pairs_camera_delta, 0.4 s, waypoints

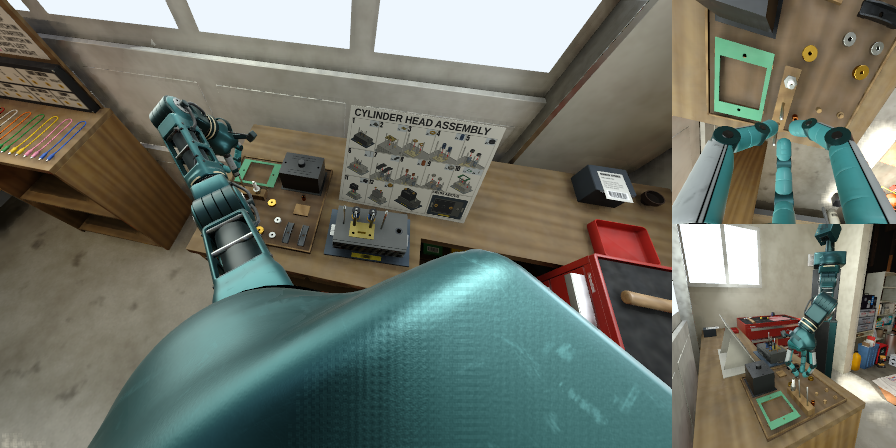R -312 -168 763, 0 48 88, -45 78 -43, 16, tips 0 -17 152, 14 8 152, -13 8 152. Base. Head -39 61. Camera 1590, 0 -48 -88

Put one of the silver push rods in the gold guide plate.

position x=+6 y=+15 z=+34 rotation rx=-1.5 ry=-2.6 rz=+2.0 grip=-1 thumb thumb_x=+0 thumb_y=+0 thumb_z=+0 index index_x=+0 index_y=+0 index_z=+1 middle middle_x=-1 middle_y=+1 middle_z=+1 | base forward=+0 left=+0 turn_left=+0.0
